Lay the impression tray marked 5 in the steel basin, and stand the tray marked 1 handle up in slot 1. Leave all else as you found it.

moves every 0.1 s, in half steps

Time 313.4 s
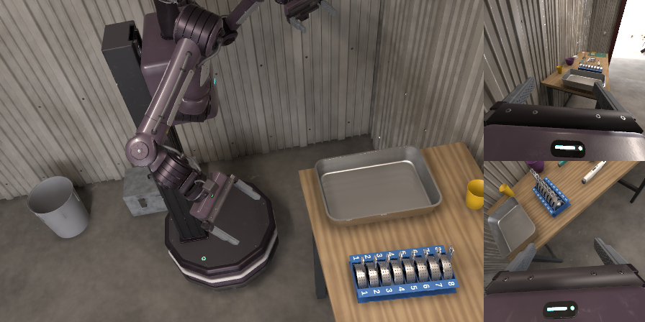C548 R471725401566573484455521413110e455636467 L532713579550507414413509451110e442756649

R498498500500500500460 L498498500
R506502498498498500500
R518506494498494498500
R540514486494488496500 L498500502
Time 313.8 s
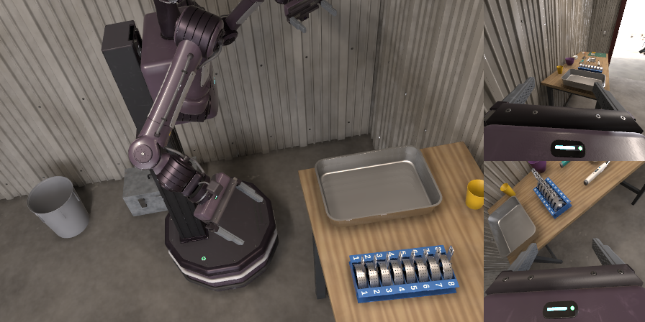C548 R474726400567573485458521412096e455636466 L532713579550507414413509451110e442756649

R568522478490482494500
R582528474490480494500
R586530472488478494500
R586530472488478492500
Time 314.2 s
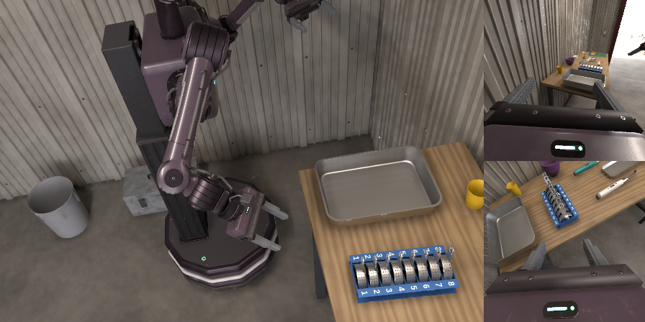C548 R493732394572569491474514405070e458640458 L532713579550507414413509451110e442756649

R584528474488478492500
R584528476488478492500e508528456
R584528476488478492500
R584530476488480494500
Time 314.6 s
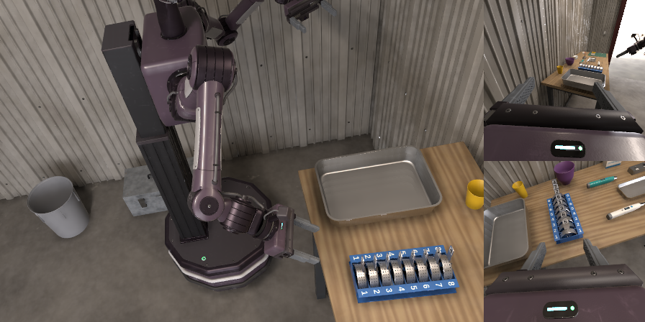C548 R510738389577564497489508401070e460647447 L532713579550507414413509451110e442756649

R584534480488480494500
R578536486490482494500
R566536494492486496500
R546528500496492496500 L496498502
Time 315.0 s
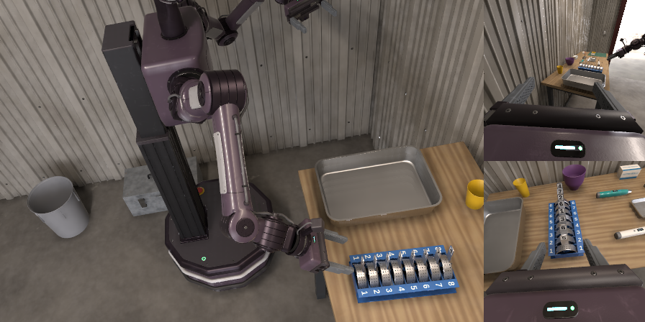C548 R529748386579561504504501400070e465657439 L532713579550507414413509451110e442756649

R526518504498496498500
R512508502
hold
R498498502
hold
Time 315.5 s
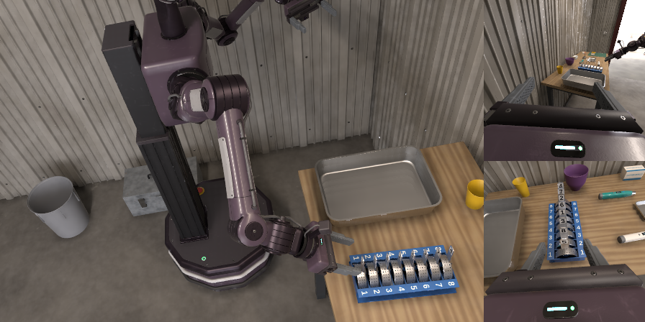C548 R532750386579561504505501400070e466659438 L532713579550507414413509451110e442756649

hold
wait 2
R496494504
hold
hold
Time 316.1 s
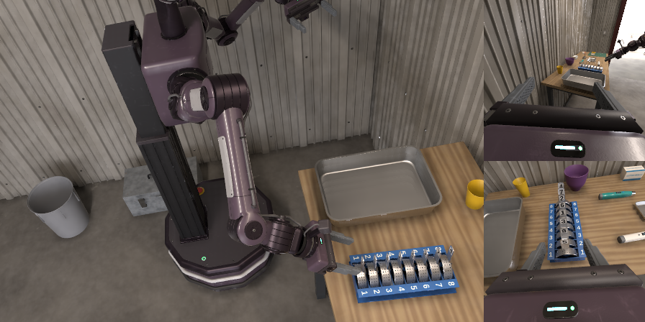C548 R532750386579561504505500400070e466659438 L532713579550507414413509451110e442756649

hold
R504506502498500498466
R512516504
R520524504500498500500
R524528504e506520486
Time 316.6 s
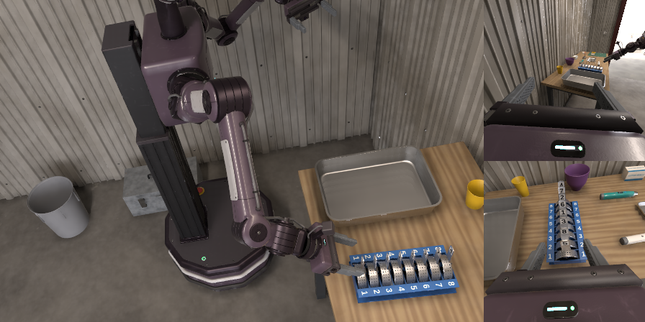C548 R535753386579561505506500400068e467661437 L532713579550507414413509451110e442756649

R524526504e504518488
R518520504
R510512504
R506504502
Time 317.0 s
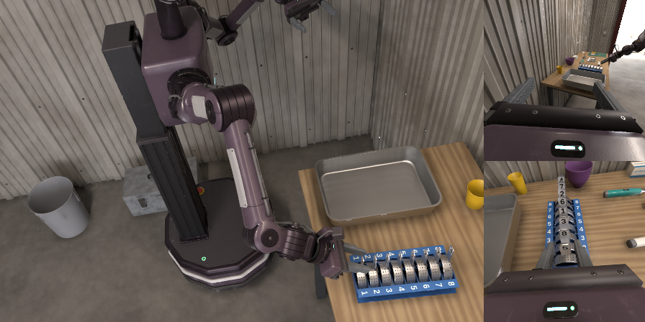C548 R539758387579561505506500400036e468664435 L532713579550507414413509451110e442756649

R502500502
hold
hold
R498498502500500500464
hold
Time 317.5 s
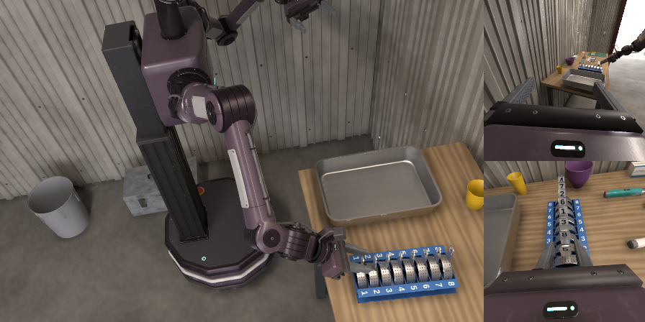C548 R540759387579561505506500400036e468665434 L532713579550507414413509451110e442756649

hold
hold
hold
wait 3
R498488500
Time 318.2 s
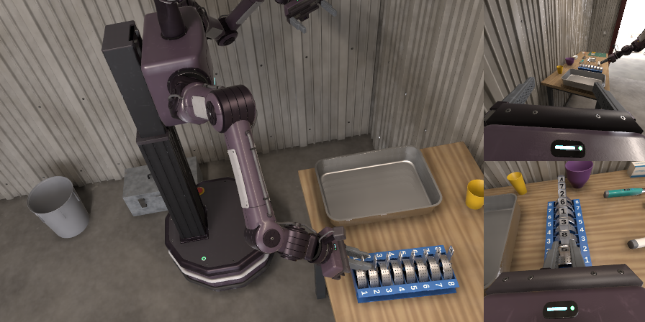C548 R540759387579561505506500400019e468665434 L532713579550507414413509451110e442756649

R498476500
R498456502
R496438504
R494426504
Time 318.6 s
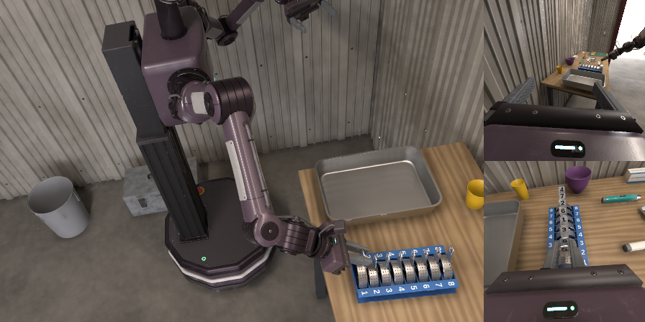C548 R540752387579561505506500400019e468660438 L532713579550507414413509451110e442756649

R494420506502502500500
R494432522514506502500
R494452540524510502500
R496474550530512502500e504480528
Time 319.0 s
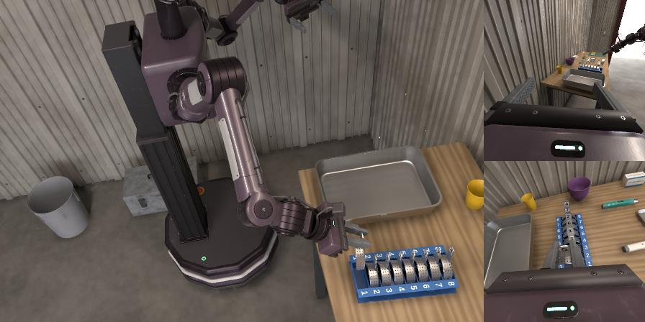C548 R539736391579561507501510401019e465652445 L532713579550507414413509451110e442756649

R500488554534514504500
R504496554534514504500
R506494554534514504500e506490520
R506494554534514506500e518494524
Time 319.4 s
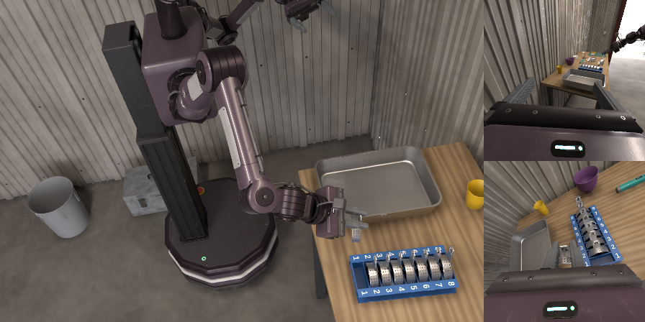C548 R540735401578561513491532406019e466649450 L532713579550507414413509451110e442756649

R510496556534514508500e512494522
R512496554534514508500
R512496550532514510500
R512496548532514510500
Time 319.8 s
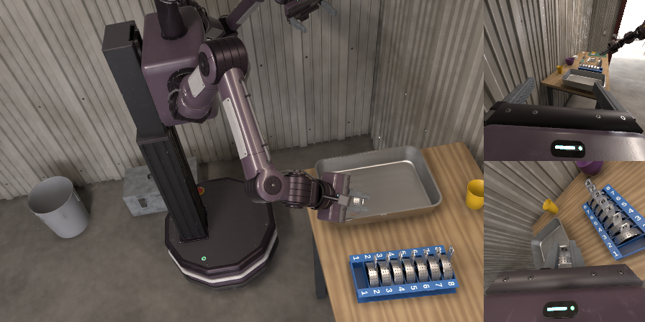C548 R542734413576561521478555419019e467647454 L532713579550507414413509451110e442756649

R514498548532514512500e510496516
R514502548532514512500e524502522
R514506548532514512500
R514510544530516514500
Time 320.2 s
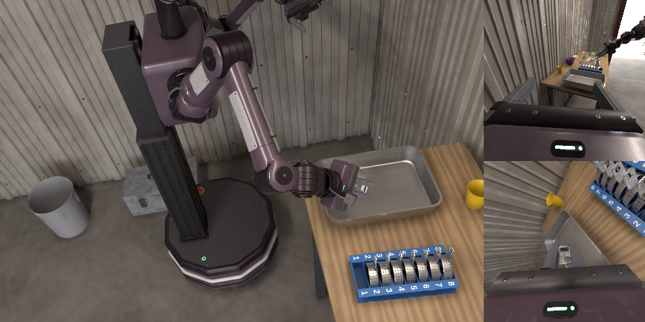C548 R546735424573562528464570438019e469646457 L532713579550507414413509451110e442756649

R512514542530516516500
R510520540530514516500
R510524538528516518500
R510526536528516518500
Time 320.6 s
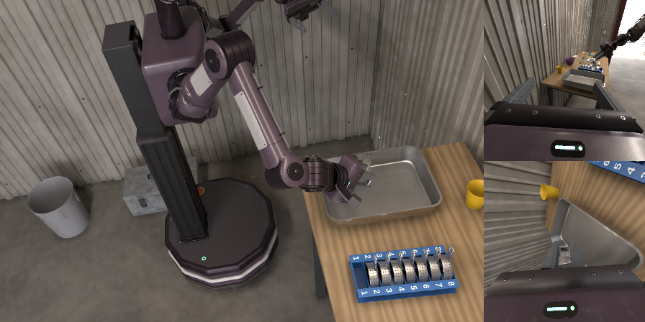C548 R549739433569564534449576461019e471647458 L532713579550507414413509451110e442756649

R510530536528516520500
R508534532526516520500
R506536530524516520500
R504538528524518522500
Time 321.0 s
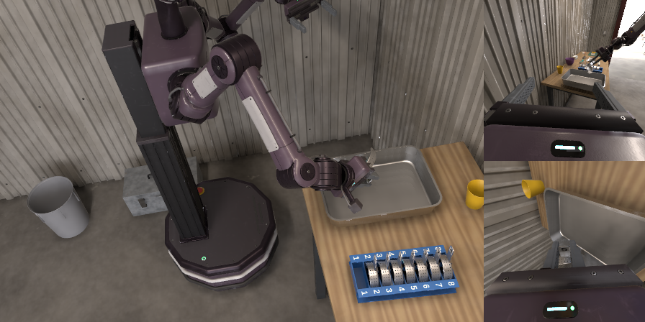C548 R552748441563567540431572487019e473650456 L532713579550507414413509451110e442756649

R502538526524518524500
R502538524522518524500
R502538518518518524500
R500528514514514518500
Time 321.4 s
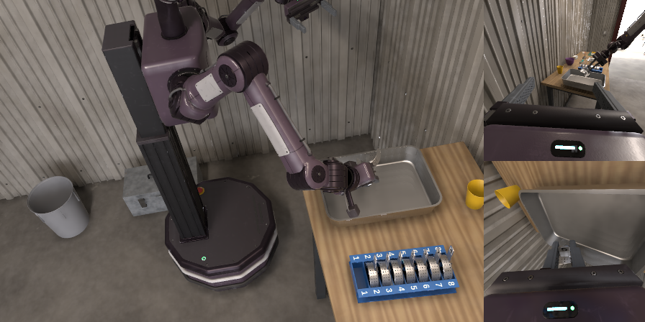C548 R553756446556571543420560506019e477654454 L532713579550507414413509451110e442756649

R498516510510510512500
R496508504
hold
R498498502500500500500
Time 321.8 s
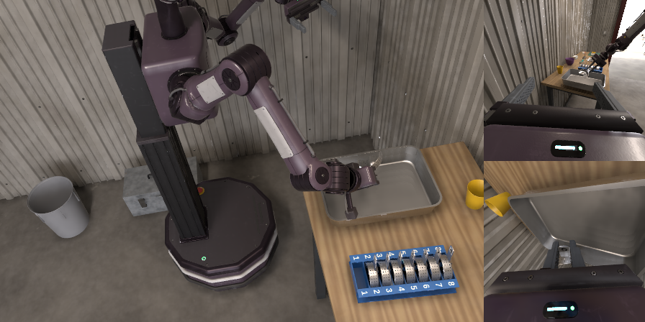C548 R553760447553573543416553515019e478655453 L532713579550507414413509451110e442756649

hold
R498498502
R498504504504504504500
R498512506508508510500
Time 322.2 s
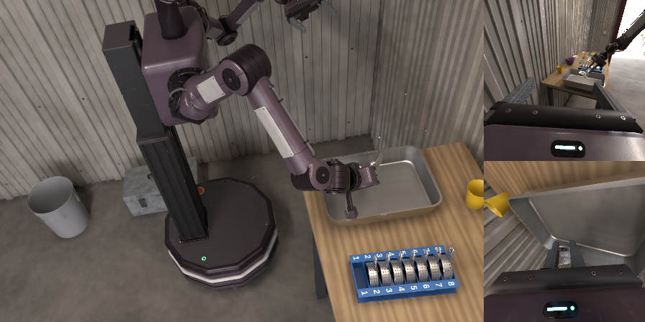C548 R553760448553573544416551517019e478655453 L532713579550507414413509451110e442756649

R498522506510512516500
R498530508512516520500
R498532508512518522500e528520510
R496530506510520524500e536522520
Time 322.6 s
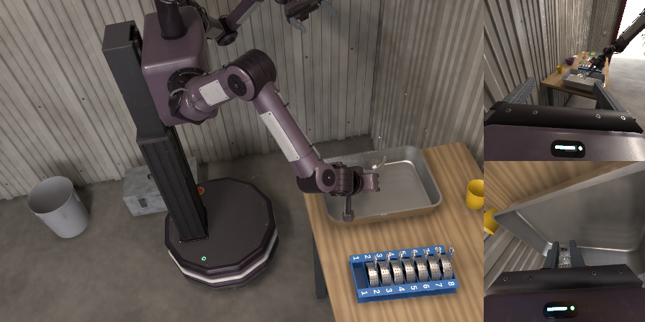C548 R553767449547577544412536530019e481658453 L532713579550507414413509451110e442756649

R496528504508520524500e534524520
R496528502508518524500e532524520
R494526500506520524500e530524520
R494524500506520522500e528522522
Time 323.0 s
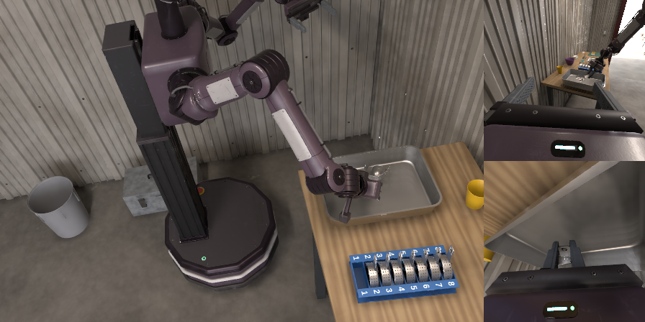C548 R553774449538582542413517546019e488663458 L532713579550507414413509451110e442756649

R494522500504518522500e526522522
R496518500502518520500e524520522
R496514500502516516500e520518520
R496512500500510512500e516516514
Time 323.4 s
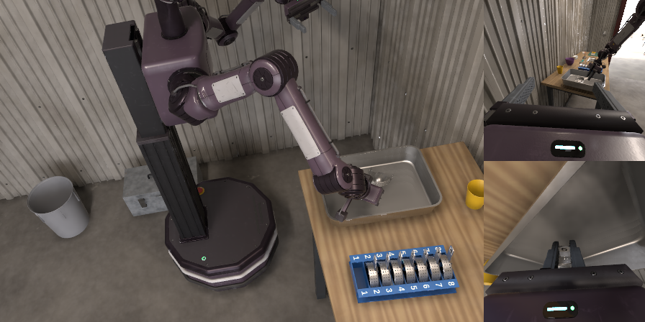C548 R552778449531587540418503558019e493667463 L532713579550507414413509451110e442756649

R496512500500506506500e512516510
R498512500500502502500e512516508
R498506500
hold
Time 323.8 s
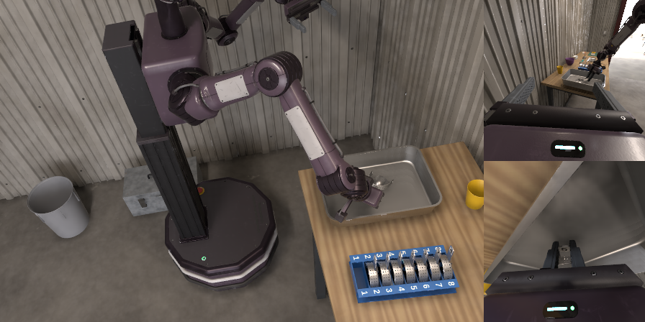C548 R552781449529588539420500560019e495669465 L532713579550507414413509451110e442756649

hold
hold
R498498502500500500525
hold
hold
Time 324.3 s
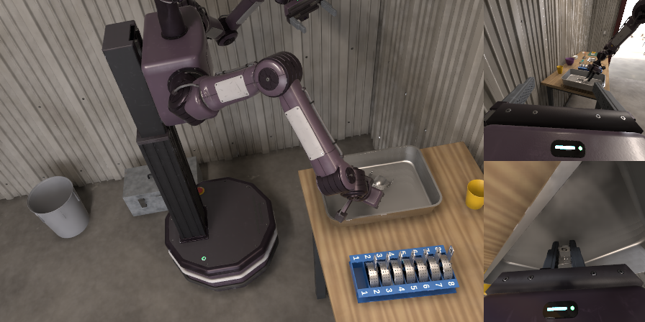C548 R552781449529588539420500560023e495669464 L532713579550507414413509451110e442756649

hold
hold
hold
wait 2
R498484500500498498526e504500512
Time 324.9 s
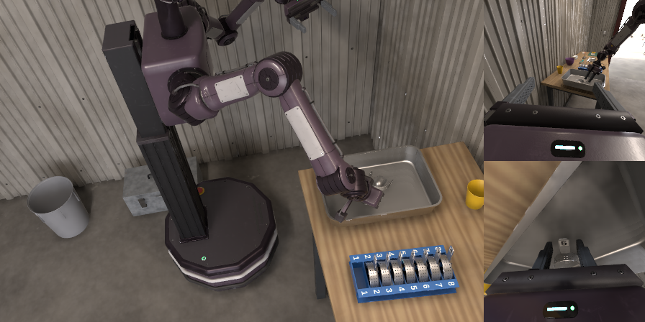C548 R552781449529588539420500560044e495669464 L532713579550507414413509451110e442756649

R498468502498494494500e506498524
R500458504498486486500e508498530
R500452504496478478500e504496520
R500450500494476474500e496488510
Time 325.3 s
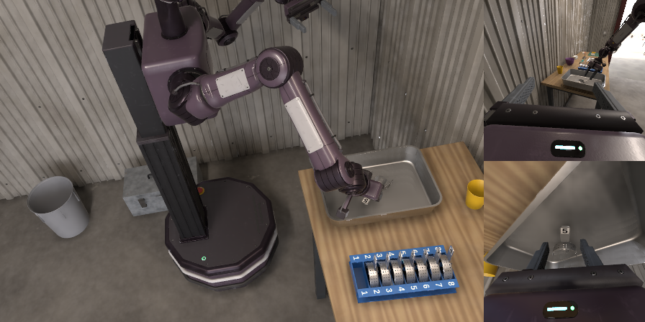C548 R552774449532586540416507553058e496668470 L532713579550507414413509451110e442756649

R500450498494476474500e490482500
R500452494492476474500e484478492
R500454490490476474500e484480492
R500454486488476474500
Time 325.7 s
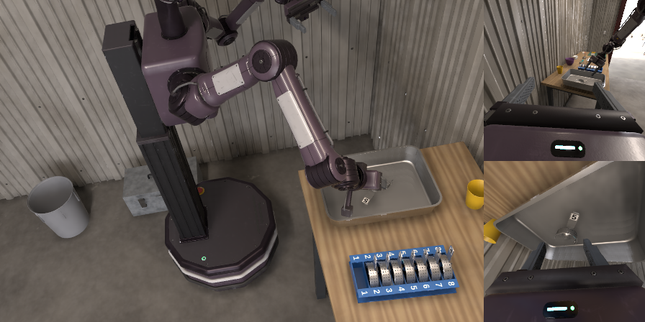C548 R553762448543580542411530533070e492662470 L532713579550507414413509451110e442756649

R502454486486476474500
R500456482484478474500e478478486
R498458478484478476500e474476480
R496458474482478476500e482484486
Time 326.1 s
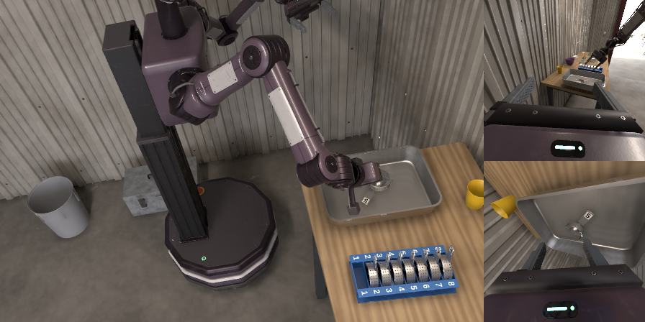C548 R553754445550576542414548515070e488657468 L532713579550507414413509451110e442756649

R498460470480480476500e484486488
R498464470480480478500e484490488
R496466468480480478500e480488482
R494470466478480478500e478486478
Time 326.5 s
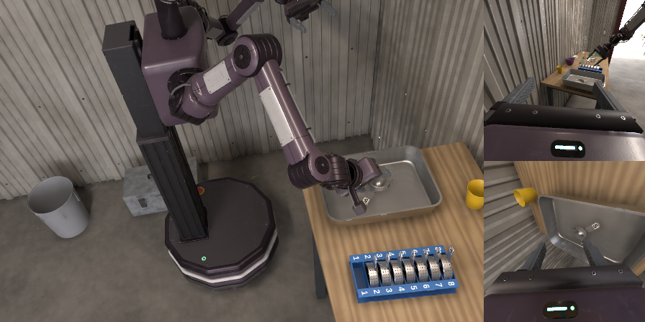C548 R553746438556573539423563493070e483654465 L532713579550507414413509451110e442756649

R492472462476482480500e484492484
R492476462476482480500e488496486
R492478462474482482500e480494478
R492482460474482482500e484496480
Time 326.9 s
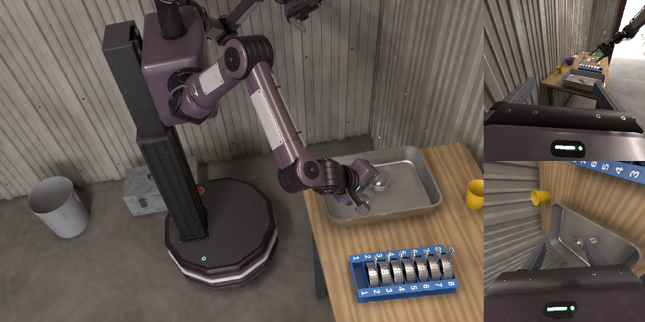C548 R552739428563570534438571467070e479652460 L532713579550507414413509451110e442756649

R490484460474482482500e496504486
R488488458472482484500e502506488
R488490456472482486500e492502482
R490490458472482486500e484500478
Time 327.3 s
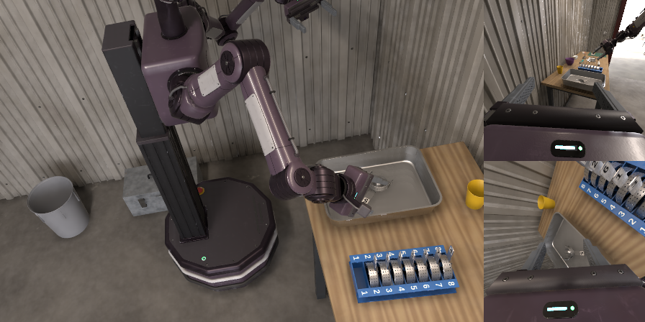C548 R550737418567568529454569444070e477652457 L532713579550507414413509451110e442756649

R490494458470484486500e490504482
R490496458470484488500
R492496458470482488500
R496500460468482488500
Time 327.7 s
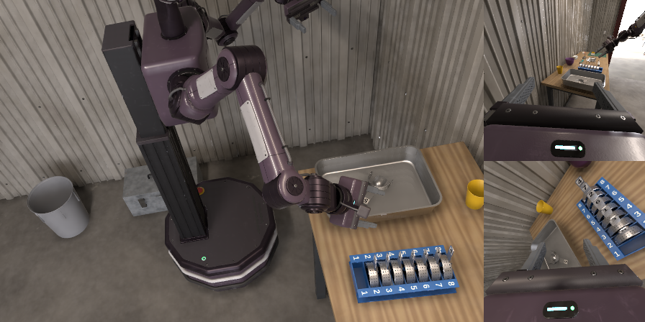C548 R548736410570568523467559426070e476654453 L532713579550507414413509451110e442756649

R500504460468484490500
R500508460470484492500
R504510462470482492500
R508514464468482492500
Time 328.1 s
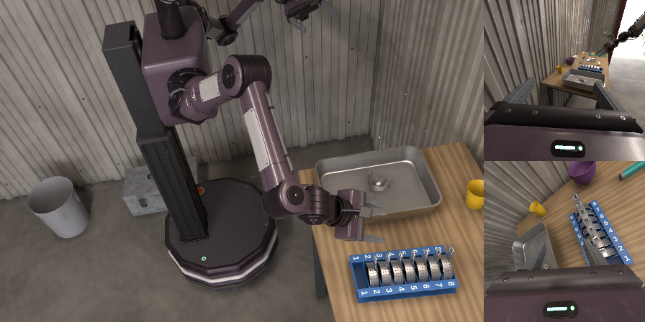C548 R549738399573567516484539409070e478658450 L532713579550507414413509451110e442756649

R510518464468484494500
R512520468468484494500
R512522470468484496500
R512522474470486496500
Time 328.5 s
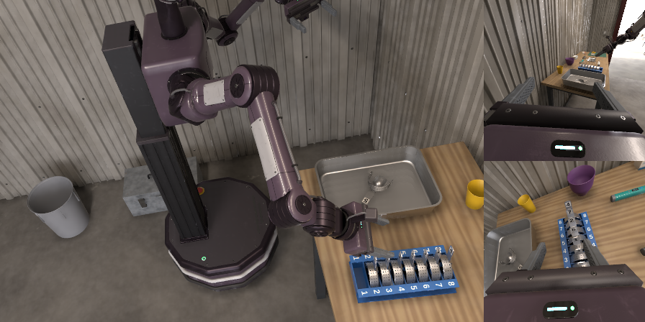C548 R552743391574567509498515401070e482664448 L532713579550507414413509451110e442756649

R510520480474488496500
R506514486482492498500
R502508492490494500500
R500502498
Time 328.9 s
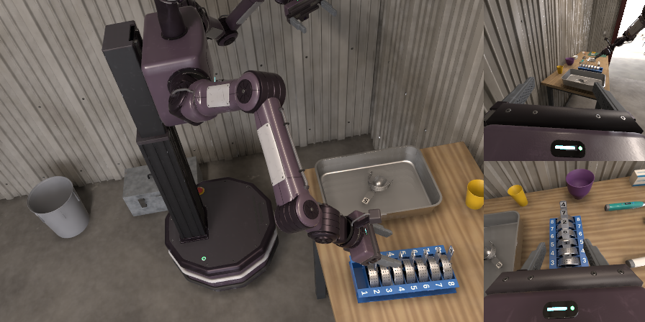C548 R554747388574567505506501400070e484667447 L532713579550507414413509451110e442756649

R498498502498500500500
hold
hold
R504508502500500500466
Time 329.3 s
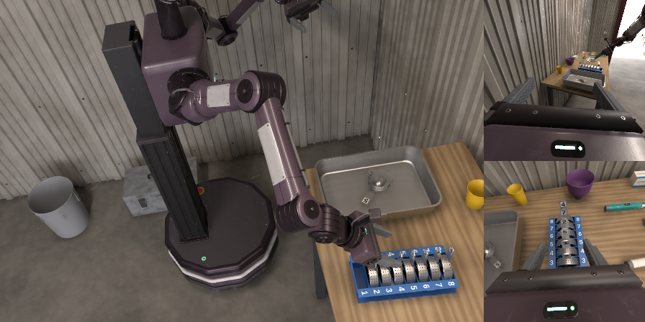C548 R555747388574567504506500400070e485667448 L532713579550507414413509451110e442756649

R510518502
R518528502
R524534502500502498500
R522532502
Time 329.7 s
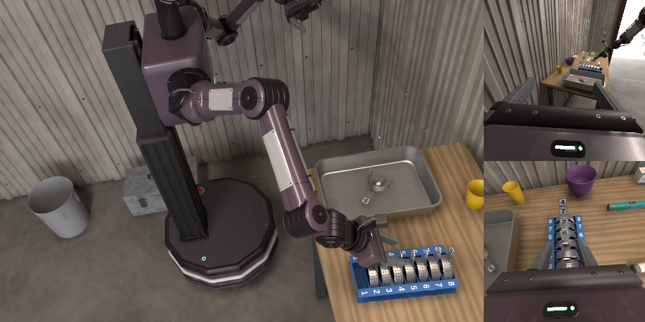C548 R558753388574567505506500400047e487672446 L532713579550507414413509451110e442756649

R516522504
R510512504
R506506502
hold
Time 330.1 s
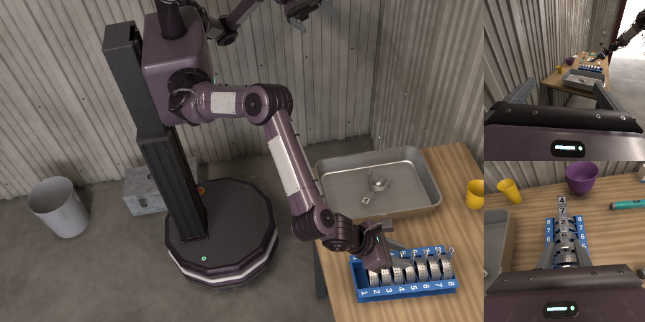C548 R562758388574567504505500400036e488675446 L532713579550507414413509451110e442756649

hold
R498496502500500500464
hold
hold
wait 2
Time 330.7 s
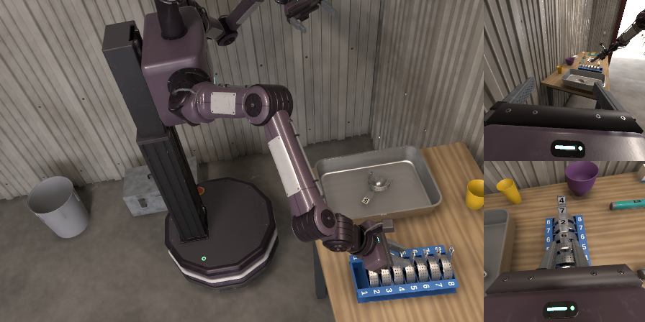C548 R562758388574567504505500400021e488675446 L532713579550507414413509451110e442756649

hold
hold
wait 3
R498488502
R498476502
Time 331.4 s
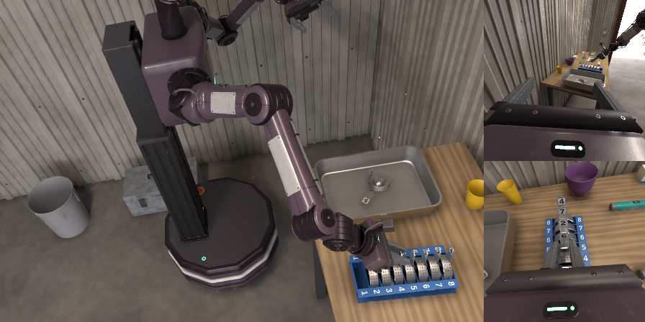C548 R562757388574567504505500400019e488675446 L532713579550507414413509451110e442756649

R496454504
R496434504e488468510
R498418502e484462510
R498410500e484464512
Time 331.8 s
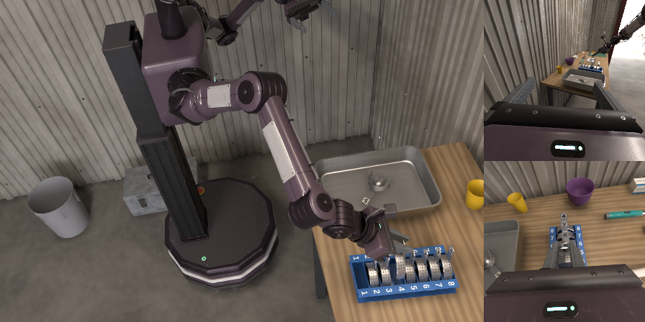C548 R562741388574567504505500400019e485668448 L532712579550507414413509451110e442756649

R496408502e482466512
R494412502e480468510
R492432502
R492454502
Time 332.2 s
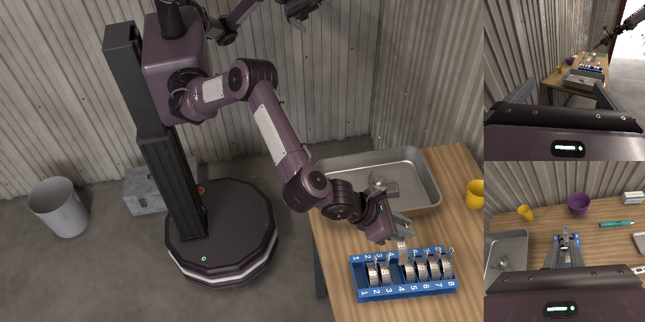C548 R561725388574567504505500400019e481660450 L532713579550507414413509451110e442756649

R494476502
hold
R498498502
hold
R494496502
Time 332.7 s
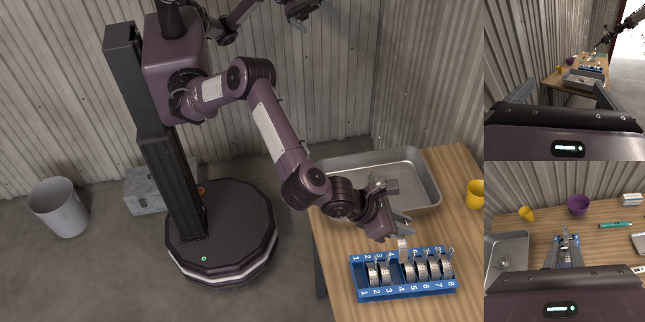C548 R561723388574567504505500400019e480659451 L532713579550507414413509451110e442756649

R484490502
R470484502
R448482500e482480504
R430486498e466470500
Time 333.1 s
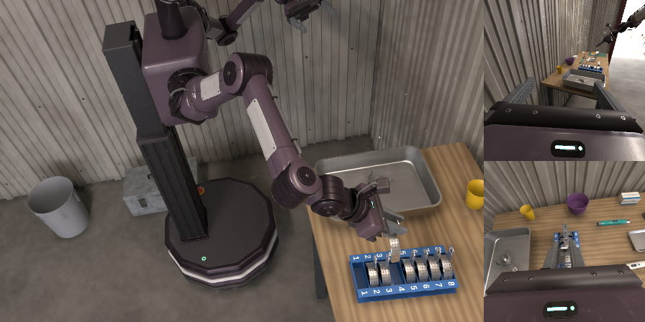C548 R555721387574567504505500400019e478656452 L532713579550507414413509451110e442756649

R424504498e470476498
R430526498e486492496
R454550498e504510490
R478568500e514522486
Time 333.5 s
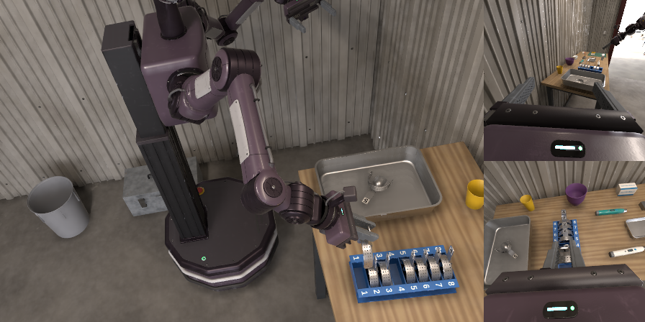C548 R541727387575567504505500400019e474653451 L532712579550507414413509451110e442756649

R492576502e518528482
R494574500498500502500e516530482
R494562502
R496546502
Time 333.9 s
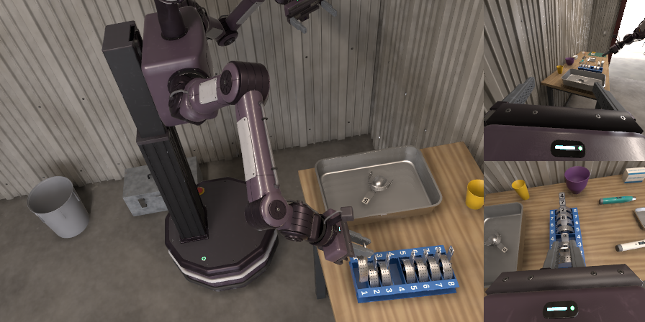C548 R540743386574567504505500400019e477659447 L532713579550507414413509451110e442756649

R498530502
R498516502
R498506502
hold
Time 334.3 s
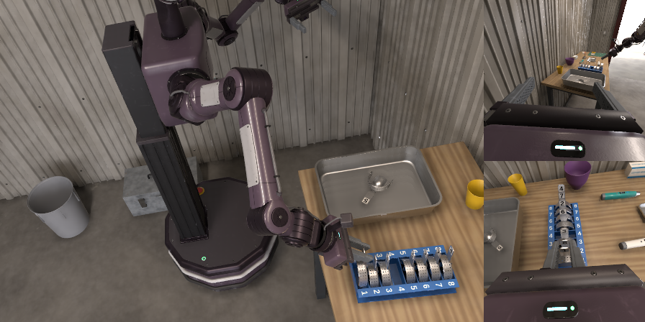C548 R540748386574567504505500400019e478662445 L532713579550507414413509451110e442756649

hold
hold
R498500502500500498500
R498504502
R496506502
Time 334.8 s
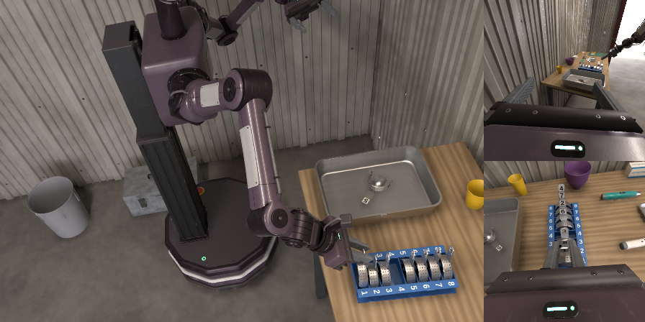C548 R540749387574567504505500400019e478662445 L532713579550507414413509451110e442756649

R498506502
R498506502
R498506502
R498506502
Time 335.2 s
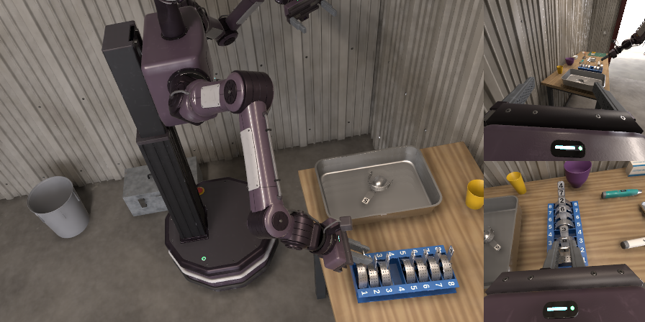C548 R540751387574567504505500400019e478663444 L532713579550507414413509451110e442756649

R498506502500498500500
R498508502
R496508502
R496508502
